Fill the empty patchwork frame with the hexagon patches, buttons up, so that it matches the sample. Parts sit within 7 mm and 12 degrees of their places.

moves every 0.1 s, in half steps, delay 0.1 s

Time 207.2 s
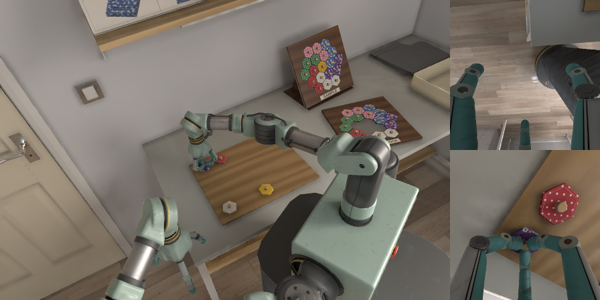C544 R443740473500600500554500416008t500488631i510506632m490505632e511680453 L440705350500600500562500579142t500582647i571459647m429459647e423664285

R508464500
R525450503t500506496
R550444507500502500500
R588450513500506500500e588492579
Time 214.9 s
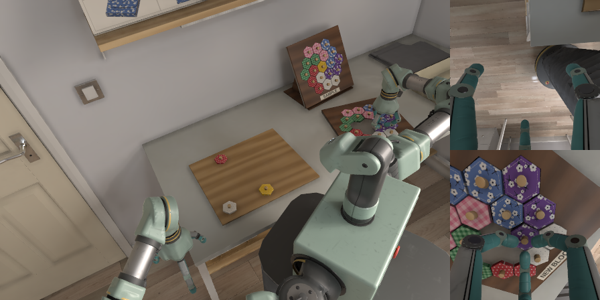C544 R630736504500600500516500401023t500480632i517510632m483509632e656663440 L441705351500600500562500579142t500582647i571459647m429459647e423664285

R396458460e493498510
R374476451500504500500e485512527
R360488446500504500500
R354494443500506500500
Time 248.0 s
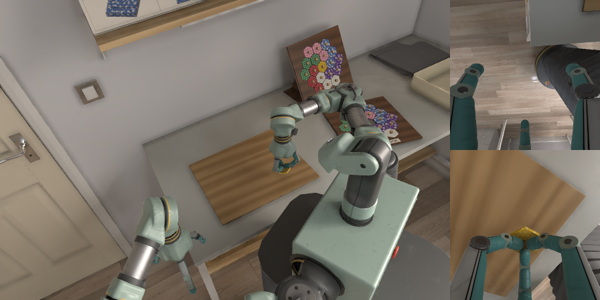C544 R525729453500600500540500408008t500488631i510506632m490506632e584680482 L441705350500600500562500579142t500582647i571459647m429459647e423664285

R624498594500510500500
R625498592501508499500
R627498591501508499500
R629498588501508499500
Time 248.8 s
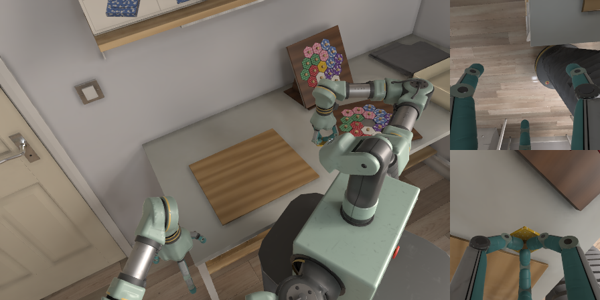C544 R567729484500600499530499405008t500488631i510506632m490506632e633671465 L441705350500600500562500579142t500582647i571459647m429459647e423664285

R635498577501508499500
R636498575501510499500
R636498575501510499500
R636498572501508499500e529490467
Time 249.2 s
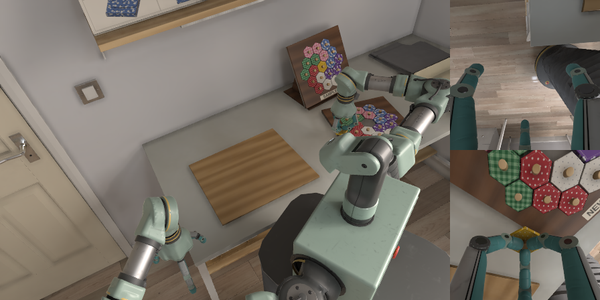C544 R590729497500600499525499403008t500488631i510506632m490506632e644666455 L441705351500600500562500579142t500582647i571459647m429459647e423664285

R635502568501508499500
R628508564503508500500
R612516554i493496495m507496495
R592522543501506499500t500505497i492496494m508495494
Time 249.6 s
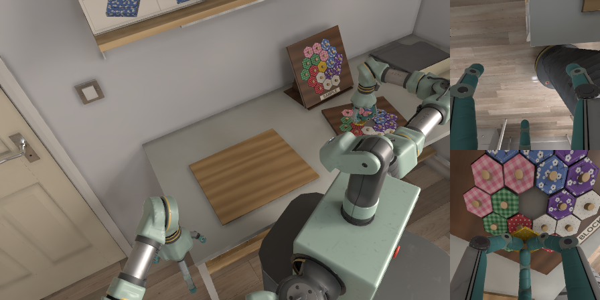C544 R612730509499600499520499402008t500488631i510506632m490506632e649664450 L441705351500600500562500579142t500582647i571459647m429459647e423664285

R564520529
R540518519
hold
R507502501
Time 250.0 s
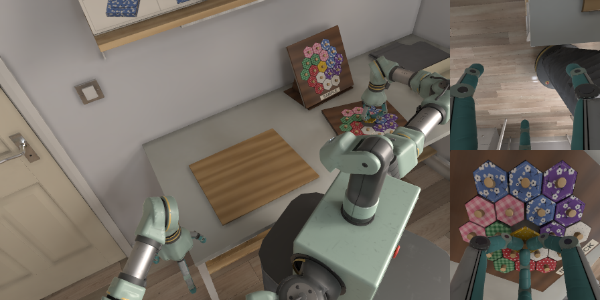C544 R623734515500600499518499402008t500488632i510506632m490505632e649664450 L441705351500600500562500579142t500582647i571459647m429459647e423664285

R503498497
hold
hold
hold
hold
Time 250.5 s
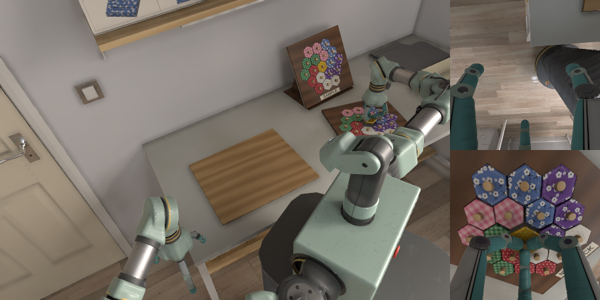C544 R623734515500600500518500402008t500488632i510506632m490505632e649665450 L441705351500600500562500579142t500582647i571459647m429459647e423664285

hold
R497496497
R496496496
hold
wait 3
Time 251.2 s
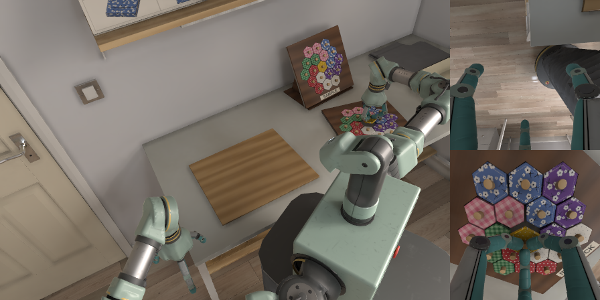C544 R623734515500600500518500402008t500488632i510506632m490505632e649665450 L441705351500600500562500579142t500582647i571459647m429459647e423664285

R500502497
R499508496
R499514496
R500516497
R500516497
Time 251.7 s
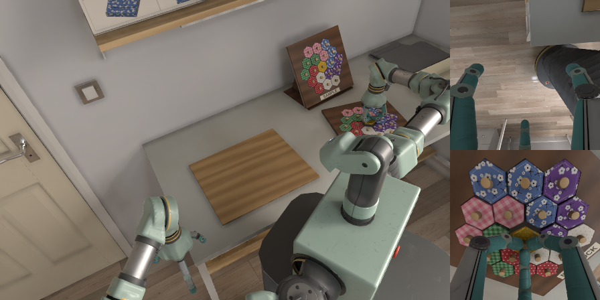C544 R622736515500600500518500402008t500488632i510506632m490505632e648665450 L441705351500600500562500579142t500582647i571459647m429459647e423664285

R500514497
R500512497
R500510497
hold
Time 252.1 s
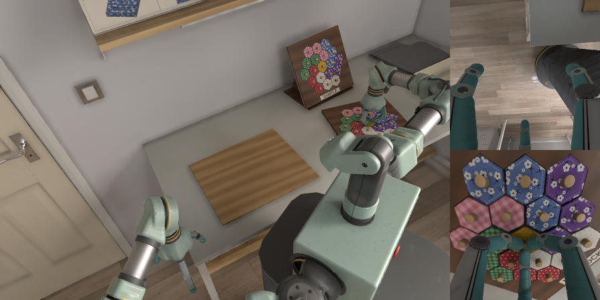C544 R622739515500600500518500402008t500488632i510506632m490505632e648665451 L441705351500600500562500579142t500582647i571459647m429459647e423664285

hold
hold
Rt500504497i494496495m507496495
Rt500501499i498499498m502499498
R501496499t500499500i501500500m499500500
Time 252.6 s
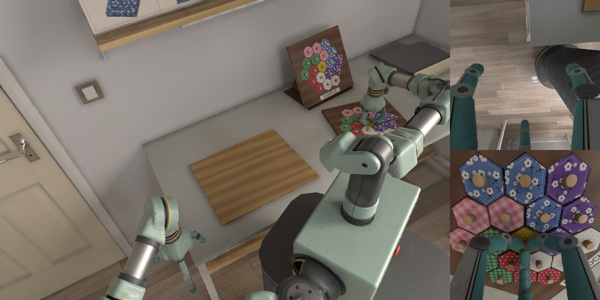C544 R622740515500600500518500402008t500488632i510506632m490505632e648666451 L441705351500600500562500579142t500582647i571459647m429459647e423664285

Rt500498500i502501500m498501500
Rt500497500i503502500m497502500
Rt500496500i504502500m496502500
Rt500495500i504503500m495503500
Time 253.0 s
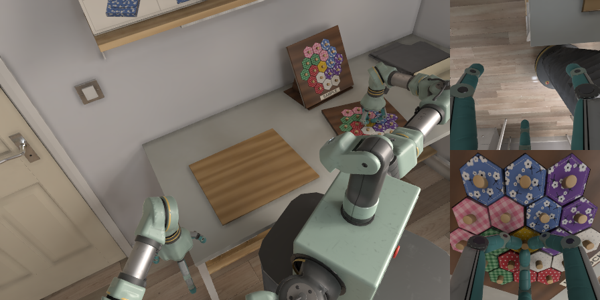C544 R622740515500600500518500402014t500485632i513507632m487507632e648666451 L441705351500600500562500579142t500582647i571459647m429459647e423664285

Rt500496501i503502501
Ri502502501
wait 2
R500496497i501500500
R500494497
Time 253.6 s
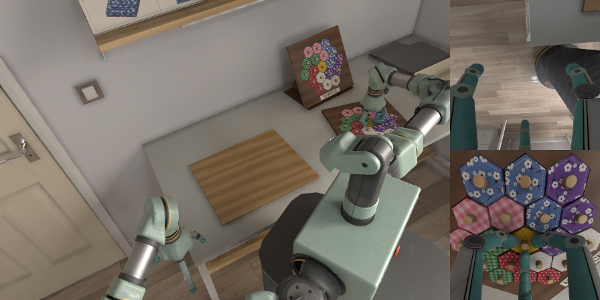C544 R622740515500600500518500402023t500480633i516510633m483509632e648666451 L441705351500600500562500579142t500582647i571459647m429459647e423664285

R500492497
R500488497
R500480497e501504499
R500466497
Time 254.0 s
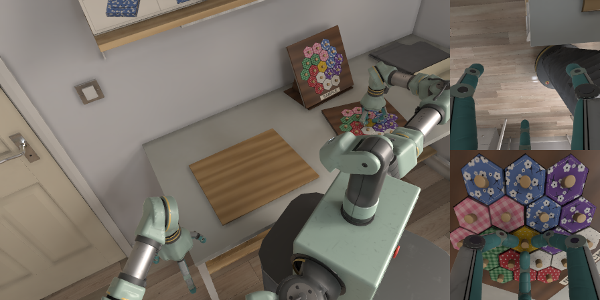C544 R622739515500600500518500402024t500480633i517510633m483509632e648665451 L441705351500600500562500579142t500582647i571459647m429459647e423664285

R500442497
R503418497
R504396499
R504382501
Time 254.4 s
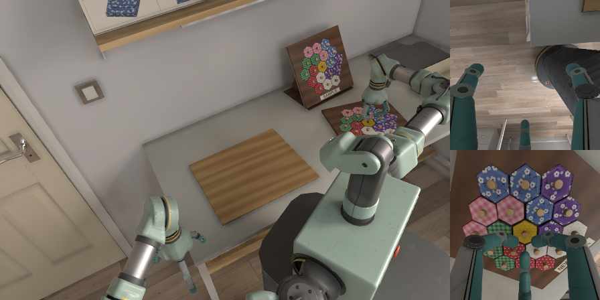C544 R623729515500600500518500402024t500480633i517510633m483509632e649664450 L441705351500600500562500579142t500582647i571459647m429459647e423664285

R507376504e490472507
R511376508
R514384508
R516394510
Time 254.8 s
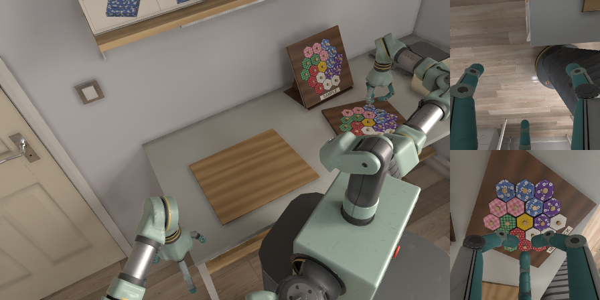C544 R624709516500600500518500402024t500480633i517510633m483509632e648659450 L441705351500600500562500579142t500582647i571459647m429459647e423664285

R511412508
R510428507
R507450504
R507466501
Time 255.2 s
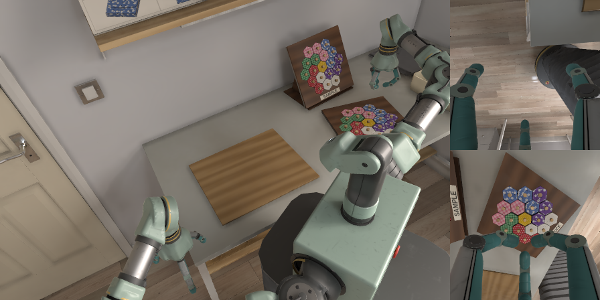C544 R626695518500600500518500402024t500480633i517510633m483509632e645653452 L441705351500600500562500579142t500582647i571459647m429459647e423664285

R504482499
hold
hold
R500496497
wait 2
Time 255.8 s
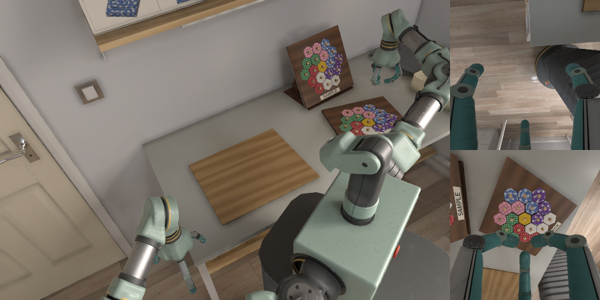C544 R627692518500600500518500402024t500480633i517510633m483509632e644650452 L441705351500600500562500579142t500582647i571459647m429459647e423664285

Rt500492500i507504500m493505500
Rt500486503i514509505m485509506
Rt500482510i517510513m483510513
Rt500477513i522513513m478513513
Rt500481509i517510508m483510508
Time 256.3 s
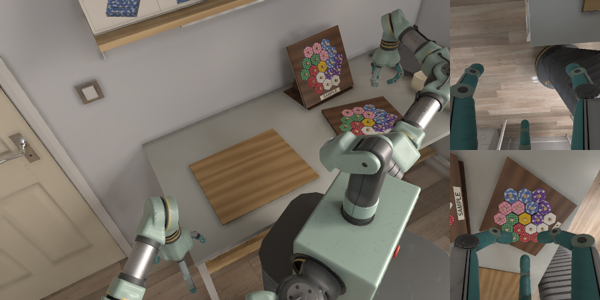C544 R627692518500600500518500402052t500467637i529517639m471517639e644650452 L441705351500600500562500579142t500582647i571459647m429459647e423664285

hold
hold
Ri502501500
Rt500498500
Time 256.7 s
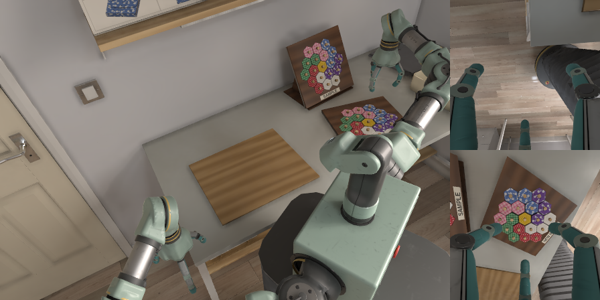C544 R627692518500600500518500402089t500449647i546527647m454527647e644650452 L441705351500600500562500579142t500582647i571459647m429459647e423664285

hold
hold
Rt500499500
hold
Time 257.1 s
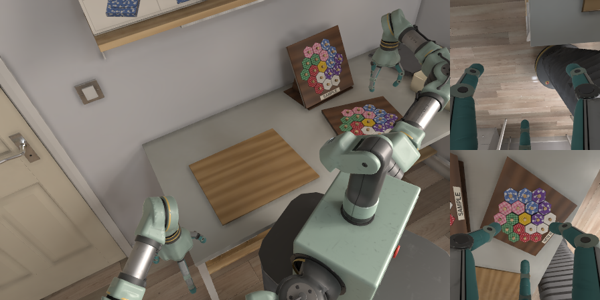C544 R626692518500600500518500402091t500447647i546527647m454527647e644650452 L441705351500600500562500579142t500582647i571459647m429459647e423664285

hold
hold
hold
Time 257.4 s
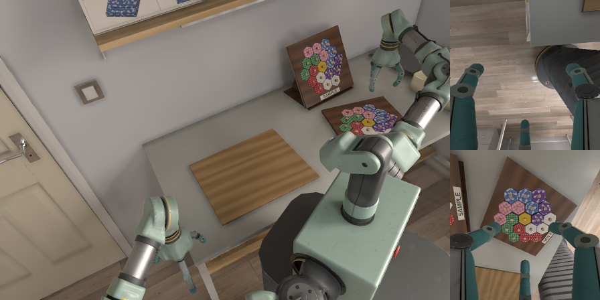C544 R626692518500600500518500402092t500446646i546527647m454527647e644650452 L441705351500600500562500579142t500582647i571459647m429459647e423664285

R501498496
hold
hold
R501496496
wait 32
done
